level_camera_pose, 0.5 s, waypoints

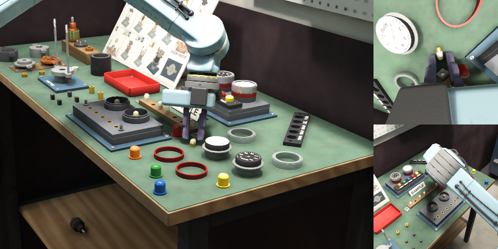R 37 475 1176, -6 95 -31, -99 0 16, 19. Camera 496, 1 36 93, 100 -3 0
R509619544494595469401500516019

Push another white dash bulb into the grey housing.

R509621544495595469401500516000
